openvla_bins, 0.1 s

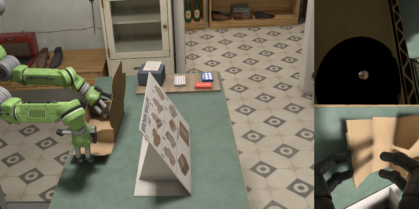R -255 171 1584, 11 58 81, 6 -82 57, 47, tips 18 -32 131, 18 30 131, -18 30 131, -18 -34 130. L -192 26 1879, 77 57 28, 6 -51 86, 7, tips 19 13 130, 18 -10 129, -18 -10 129, -18 13 130. Base. Camera 949, -6 -87 -49

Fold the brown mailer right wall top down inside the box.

128 121 130 133 128 127 75 128 128 128 128 128 128 128 128 128 128 128 128 128 128 128 128 128 128 6 128 128 128 128 128 128 128 128 128 128 128 128 128 128 128
